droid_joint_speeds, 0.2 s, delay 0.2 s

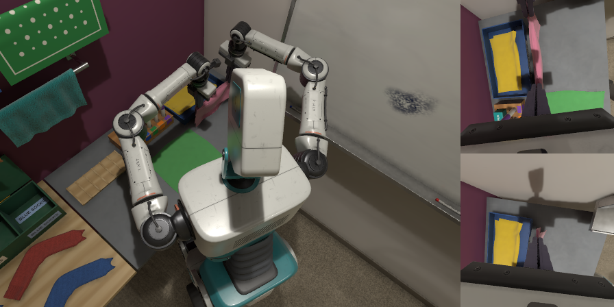R joints 115 34 -113 68 -72 82 -84, 605 -263 887, 15 1 -99, -90 -41 -14, 2. L joints 102 -2 -86 66 -89 89 3, 526 -84 888, 19 -10 -98, -90 -43 -13, 2. Torso joints 207. Base. Camera -209 239 1799, 44 -30 -85, -46 -89 8

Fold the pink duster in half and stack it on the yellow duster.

[-0.11, -0.10, 0.03, -0.15, -0.06, -0.17, -0.02, 1.00, -0.03, 0.06, -0.09, 0.03, -0.16, -0.13, -0.01, 0.98, 0.000, 0.000, 0.000, 0.00]
